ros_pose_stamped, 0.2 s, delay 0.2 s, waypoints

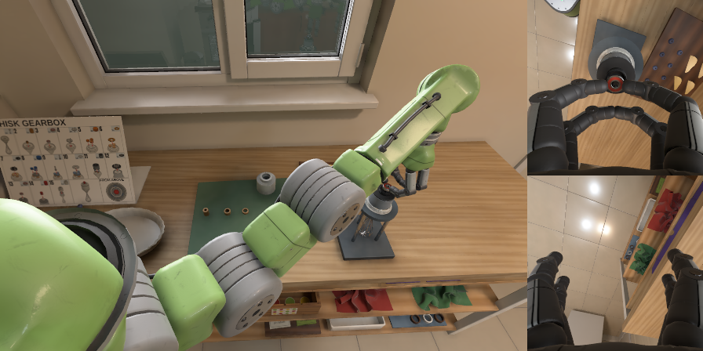R 473 -426 185, 0 0 -100, 64 77 0, 126, tips 18 -74 147, 18 74 147, -18 74 147, -18 -74 147. L 626 -51 241, 0 0 -100, 70 72 0, 15, tips 18 15 132, 18 -16 131, -18 -6 131, -18 5 131. Base. Head 28 46. Camera 106 36 708, 61 33 -72, 47 -88 0
right_pose: {position: {x: 0.4734, y: -0.4262, z: 0.1850}, orientation: {x: 0.341, y: 0.940, z: 0.000, w: 0.000}}
right_gripper: {position: 0.1261}
right_thumb: {thumb_x: 0.0184, thumb_y: -0.0738, thumb_z: 0.1467}
right_index: {index_x: 0.0184, index_y: 0.0737, index_z: 0.1467}
right_middle: {middle_x: -0.0184, middle_y: 0.0737, middle_z: 0.1467}
right_ring: {ring_x: -0.0184, ring_y: -0.0737, ring_z: 0.1467}
left_pose: {position: {x: 0.6260, y: -0.0515, z: 0.2405}, orientation: {x: -0.375, y: -0.927, z: -0.001, w: 0.000}}
left_gripper: {position: 0.0149}
left_thumb: {thumb_x: 0.0181, thumb_y: 0.0149, thumb_z: 0.1315}
left_index: {index_x: 0.0184, index_y: -0.0160, index_z: 0.1310}
left_middle: {middle_x: -0.0184, middle_y: -0.0059, middle_z: 0.1306}
left_ring: {ring_x: -0.0184, ring_y: 0.0054, ring_z: 0.1306}
base: {forward: 0.0000, left: 0.0000, turn_left: 0.000}
head: {pan: 0.489, tilt: 0.799}

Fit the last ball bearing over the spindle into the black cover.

right_pose: {position: {x: 0.4734, y: -0.4258, z: 0.1851}, orientation: {x: 0.340, y: 0.941, z: 0.003, w: 0.000}}
left_pose: {position: {x: 0.6267, y: -0.0510, z: 0.2379}, orientation: {x: -0.373, y: -0.928, z: -0.002, w: -0.001}}
left_gripper: {position: 0.0006}
left_thumb: {thumb_x: 0.0181, thumb_y: 0.0101, thumb_z: 0.1287}
left_index: {index_x: 0.0184, index_y: -0.0080, index_z: 0.1266}
left_middle: {middle_x: -0.0184, middle_y: 0.0011, middle_z: 0.1266}
left_ring: {ring_x: -0.0184, ring_y: -0.0015, ring_z: 0.1265}
base: {forward: 0.0006, left: -0.0005, turn_left: 0.000}
head: {pan: 0.486, tilt: 0.799}
